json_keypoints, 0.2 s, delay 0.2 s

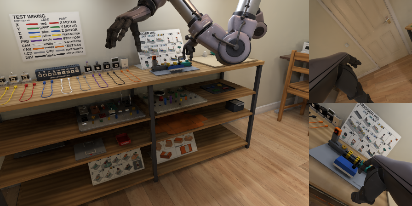R 297 -412 951, 0 0 -100, 54 -84 0, 35, tips 15 12 124, 24 81 125, 5 43 74, -11 40 66, -27 38 60. L 474 335 1142, 12 23 -97, -62 -74 -25, 96, tips 15 12 123, 26 -105 124, 5 -106 125, -16 -106 122, -40 -102 103. Base. Camera 234 1011 1236, 20 -90 -39, -98 -20 -5
{"right": {"points": [297.4, -412.2, 1071.1, 282.5, -388.4, 951.2, 312.4, -435.0, 951.1], "thumb": [15.2, 11.8, 124.2], "index": [23.6, 80.9, 125.5], "middle": [5.0, 43.5, 74.0], "ring": [-11.3, 40.3, 66.0], "little": [-27.0, 37.6, 59.7]}, "left": {"points": [459.3, 308.0, 1257.6, 437.5, 292.3, 1127.1, 509.6, 378.4, 1156.2], "thumb": [15.0, 12.0, 123.1], "index": [25.9, -105.4, 124.4], "middle": [5.0, -106.2, 125.3], "ring": [-16.1, -106.3, 121.7], "little": [-39.7, -102.0, 103.2]}, "base": [0.0, 0.0, 0.000]}

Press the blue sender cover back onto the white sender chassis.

{"right": {"points": [296.0, -413.6, 1071.2, 280.9, -389.7, 951.3, 310.9, -436.6, 951.1], "thumb": [15.3, 11.6, 124.2], "index": [23.4, 81.0, 125.4], "middle": [5.0, 43.4, 73.8], "ring": [-11.3, 40.2, 66.3], "little": [-27.0, 37.6, 59.9]}, "left": {"points": [458.1, 306.9, 1256.7, 436.2, 291.1, 1126.2, 508.3, 377.2, 1155.2]}, "base": [16.4, 18.8, 0.000]}
